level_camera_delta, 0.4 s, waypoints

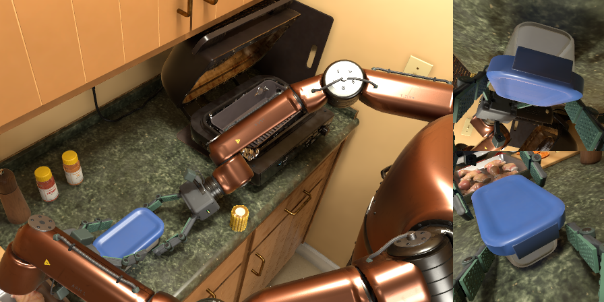R -111 938 607, -79 41 -46, -50 0 86, 105. L -164 893 555, 54 57 62, -76 0 65, 112. Camera 960, 6 72 69, 100 -9 0

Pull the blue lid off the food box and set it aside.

R500500500500500500448 L500500500500500500500
